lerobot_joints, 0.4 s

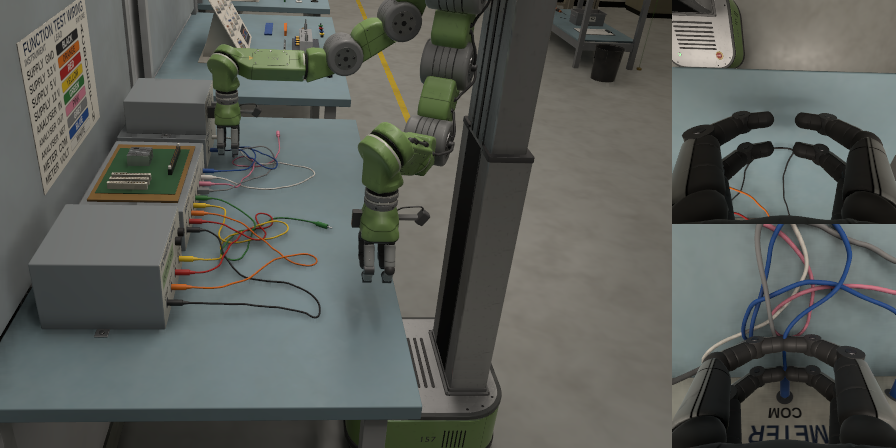R joints -6 18 28 47 143 113 58, 577 -140 27, -1 0 -100, -2 100 0, 0, tips 19 -4 130, 18 5 130, -18 8 130, -18 -7 130. L joints 64 -3 28 89 118 150 -36, 250 545 86, 0 -1 -100, -1 100 -1, 20, tips 18 18 131, 18 -18 130, -18 -19 130, -18 18 131. Torso joints 820. Base. Camera 411 1590 781, -7 -87 -49, -100 5 5
{"right_j1.pos": -6.5, "right_j2.pos": 17.6, "right_j3.pos": 27.6, "right_j4.pos": 46.9, "right_j5.pos": 143.0, "right_j6.pos": 113.0, "right_j7.pos": 58.3, "right_grip.pos": 0, "right_thumb_x.pos": 18.6, "right_thumb_y.pos": -4.3, "right_thumb_z.pos": 129.8, "right_index_x.pos": 18.4, "right_index_y.pos": 5.2, "right_index_z.pos": 129.8, "right_middle_x.pos": -18.4, "right_middle_y.pos": 8.2, "right_middle_z.pos": 129.8, "right_ring_x.pos": -18.4, "right_ring_y.pos": -6.8, "right_ring_z.pos": 130.0, "left_j1.pos": 64.2, "left_j2.pos": -3.4, "left_j3.pos": 27.7, "left_j4.pos": 89.2, "left_j5.pos": 118.5, "left_j6.pos": 150.2, "left_j7.pos": -35.7, "left_grip.pos": 16, "left_thumb_x.pos": 18.2, "left_thumb_y.pos": 18.1, "left_thumb_z.pos": 130.5, "left_index_x.pos": 18.4, "left_index_y.pos": -18.1, "left_index_z.pos": 130.4, "left_middle_x.pos": -18.4, "left_middle_y.pos": -18.5, "left_middle_z.pos": 130.4, "left_ring_x.pos": -18.4, "left_ring_y.pos": 18.0, "left_ring_z.pos": 130.5, "t1.pos": 820.1, "forward.pos": 0.0, "left.pos": 0.0, "turn_left.pos": 0.0}

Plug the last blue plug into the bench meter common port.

{"right_j1.pos": -6.3, "right_j2.pos": 20.0, "right_j3.pos": 26.4, "right_j4.pos": 45.3, "right_j5.pos": 143.6, "right_j6.pos": 111.9, "right_j7.pos": 58.6, "right_grip.pos": 0, "right_thumb_x.pos": 18.5, "right_thumb_y.pos": 15.3, "right_thumb_z.pos": 113.1, "right_index_x.pos": 18.4, "right_index_y.pos": -23.9, "right_index_z.pos": 104.0, "right_middle_x.pos": -18.4, "right_middle_y.pos": -20.9, "right_middle_z.pos": 105.1, "right_ring_x.pos": -18.4, "right_ring_y.pos": 22.7, "right_ring_z.pos": 104.2, "left_j1.pos": 64.0, "left_j2.pos": -3.2, "left_j3.pos": 27.5, "left_j4.pos": 89.0, "left_j5.pos": 118.4, "left_j6.pos": 150.1, "left_j7.pos": -35.4, "left_grip.pos": 16, "left_thumb_x.pos": 18.2, "left_thumb_y.pos": 18.1, "left_thumb_z.pos": 130.5, "left_index_x.pos": 18.4, "left_index_y.pos": -17.8, "left_index_z.pos": 130.3, "left_middle_x.pos": -18.4, "left_middle_y.pos": -18.6, "left_middle_z.pos": 130.4, "left_ring_x.pos": -18.4, "left_ring_y.pos": 17.7, "left_ring_z.pos": 130.4, "t1.pos": 820.1, "forward.pos": 0.0, "left.pos": 0.0, "turn_left.pos": 0.0}
